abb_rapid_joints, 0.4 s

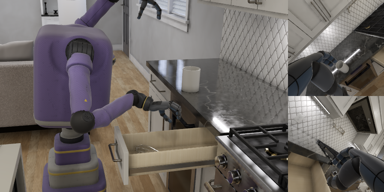R joints -7 51 -15 133 153 73 -96, 444 -390 200, 57 -22 -79, 64 -48 59, 34, tips 17 16 106, 26 65 106, 7 65 106. L joints 140 8 -84 86 98 -98 79, 413 -25 599, 0 0 -100, -100 0 0, 83, tips 17 11 104, 26 -92 107, 7 -92 107. Torso joints 362. Camera -6 -1653 777, 23 91 -34, 97 -23 2
T_ROB_R: MoveAbsJ [-6.7,50.7,-15.2,133.2,152.5,73.2,-95.6], vmax, fine, tool0;
T_ROB_R: g_MoveTo 33.9;
T_ROB_R: Set_thumb [16.7,15.6,105.8];
T_ROB_R: Set_index [26.3,65.2,106.1];
T_ROB_R: Set_middle [7.2,65.2,106.1];
T_ROB_L: MoveAbsJ [140.2,7.7,-83.8,85.8,97.6,-97.9,79.0], vmax, fine, tool0;
T_ROB_L: g_MoveTo 82.6;
T_ROB_L: Set_thumb [16.8,10.8,104.2];
T_ROB_L: Set_index [26.3,-91.8,106.6];
T_ROB_L: Set_middle [7.2,-91.8,106.6];
Set_torso [361.8];

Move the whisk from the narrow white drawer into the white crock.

T_ROB_R: MoveAbsJ [19.1,29.5,-8.8,116.8,159.7,96.4,-110.6], vmax, fine, tool0;
T_ROB_R: g_MoveTo 34.1;
T_ROB_R: Set_thumb [16.8,15.7,105.8];
T_ROB_R: Set_index [26.3,65.3,106.2];
T_ROB_R: Set_middle [7.2,66.1,105.6];
T_ROB_L: MoveAbsJ [140.4,7.6,-83.6,85.6,97.7,-98.0,79.0], vmax, fine, tool0;
